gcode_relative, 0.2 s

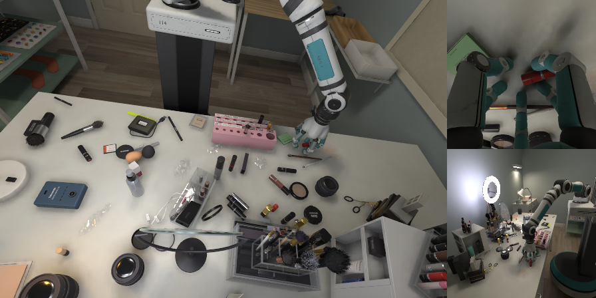R 414 577 15, 0 0 -100, 83 56 0, 48, tips 0 -32 147, 33 -9 147, 19 26 146, -19 26 146, -30 -9 147. Base. Camera 974 160 661, -60 9 -80, -4 99 14

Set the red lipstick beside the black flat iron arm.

G91 G1 X2.3 Y-1.3 Z11.2 A0.0 B0.0 C0.0 S47.3
M100 (index) -1.9 -0.7 1.1
M100 (little) 1.2 -0.8 0.1
